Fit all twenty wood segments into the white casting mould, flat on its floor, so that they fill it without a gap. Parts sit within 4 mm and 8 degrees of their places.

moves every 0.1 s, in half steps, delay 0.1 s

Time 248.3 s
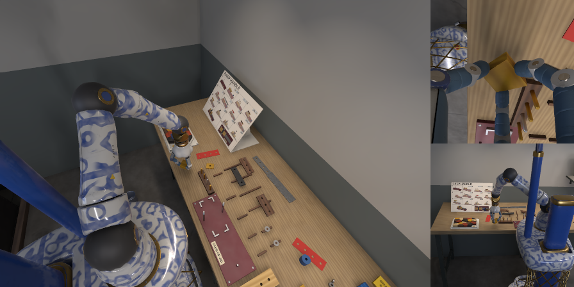C547 R468693396500600499597500523034t500475646i521512646m478513646e428574352

R476500546500422502500
R478500546502420500500
R476498546502420500500
R476498548502420500500
R476500548502420500500
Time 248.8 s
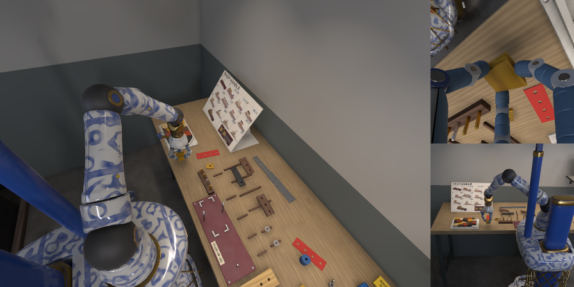C547 R462693408500600499561501579034t500475646i521512646m478513646e431576355

R476500546502420496500e500516510
R474500544504420490500i484493493m516488492
R474498544508420488500
R474498544510420490500
R476500544512420492500
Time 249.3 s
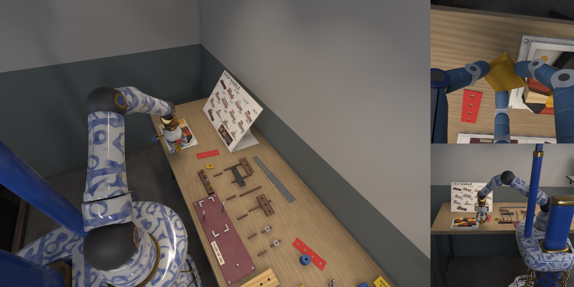C547 R456693420505600505490496599034t500475646i521512646m478512646e432580357

R478500544512420494500
R480498540512426494500
R482498536512434496500
R486500526508450498500
R492500516504468500500
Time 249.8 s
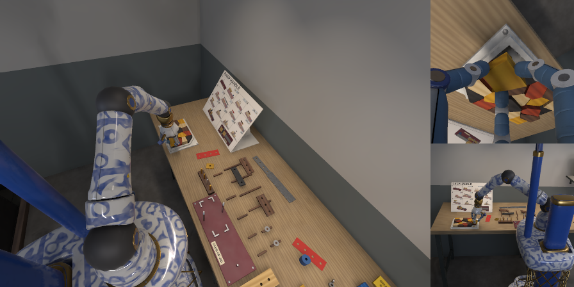C547 R450693431502598518430489570034t500475646i521513646m478512646e437580358

R498498508
R500498502
R500500500500500502500
hold
R500500498500500500500
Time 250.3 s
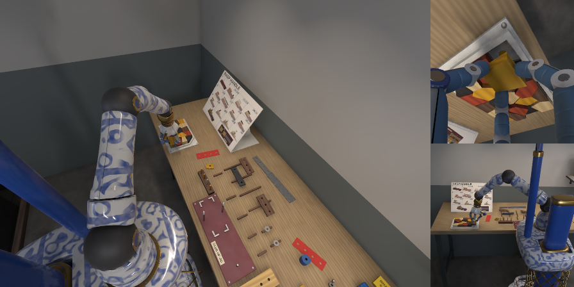C547 R449693433500598519423488563034t500475646i521513646m478512646e440580358

hold
R498502498500500498500
R498506498502500496500
R498512498
R500514500500500498500e490512504
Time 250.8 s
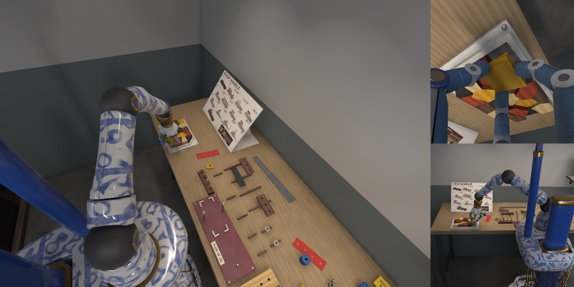C547 R449695433502598520423489563034t500475646i521513646m478512646e439581358

R500516500e492514506
R500516500e496512506
R500516500
R500516500i486492494m517489491
R500510498
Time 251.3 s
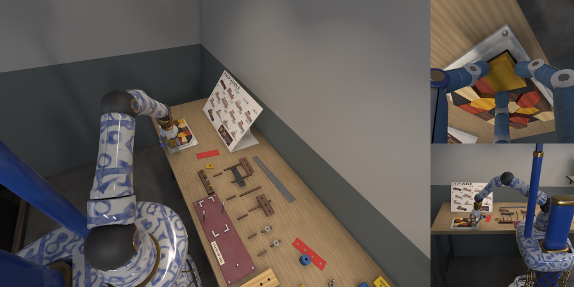C547 R449699433502598519423489563034t500475646i521512646m478512646e438584360

hold
hold
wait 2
R500500500t500507497i493496497m509494496
R500502500t500500499i499500500m501500500
R502502500498500500500t500499500i501500500m499500500
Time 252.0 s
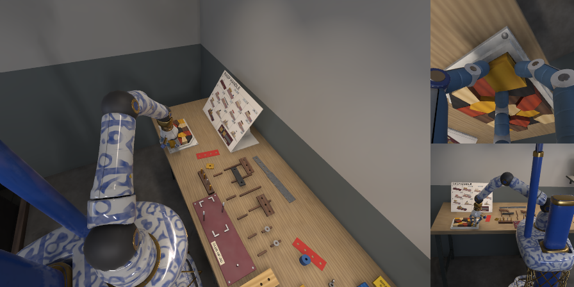C547 R449700433502598519423489563034t500475646i521512646m478512646e438584360

Rt500499500i501501500m499501500
R500498500t500498500i502501500m499501500
R500494500t500497500i502501500m498501500
R500482500t500491500i508504500m492505500
R500470500t500486500i513507500m488507500
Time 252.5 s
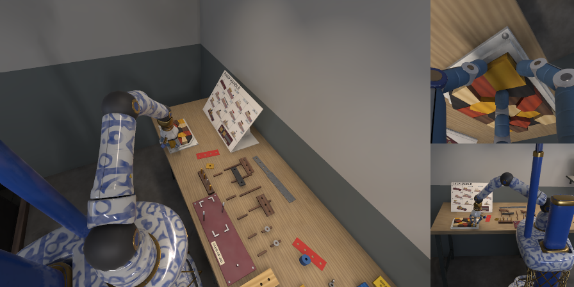C547 R449699433502598518423490563042t500470646i524514646m475514647e438584360

R500458502496500502500t500483500i516509500m485509500
R502446504490500502500t500483501i516509501m485509500
R506426508486500502500
R506410510486500502500i507504500
R508400510486500502500
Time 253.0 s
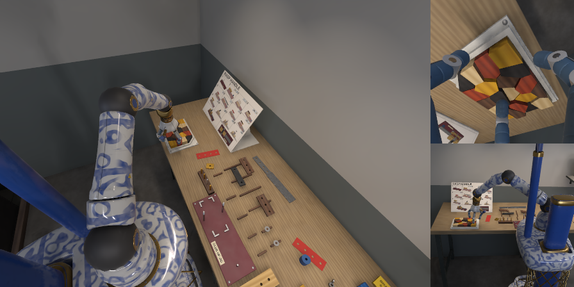C547 R449686434501599513423493563085t500449647i543525647m457525647e439580358

R508404510486500500500
R506420510486500500500
R504440506488502502500
R502468502492502502500
hold
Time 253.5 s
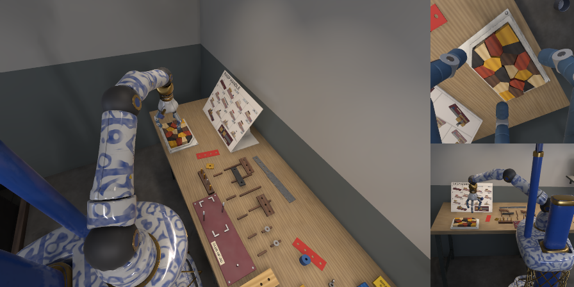C547 R451663436500600500423500564090t500447647i546527647m455526647e442579358

hold
hold
hold
hold
hold
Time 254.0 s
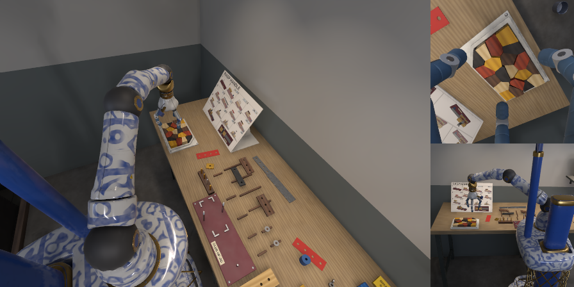C547 R451662436500600499424500564090t500447647i546527647m455526647e442580358

hold
hold
hold
hold
hold
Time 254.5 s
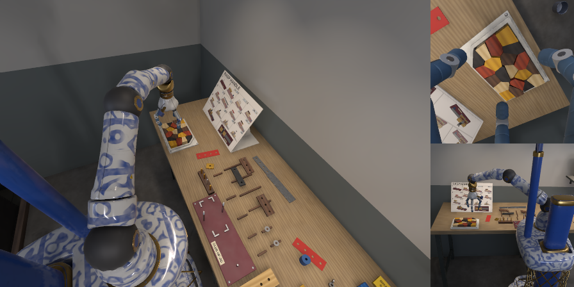C547 R451662436500600499424500564090t500447647i546527647m455526647e442580358

done
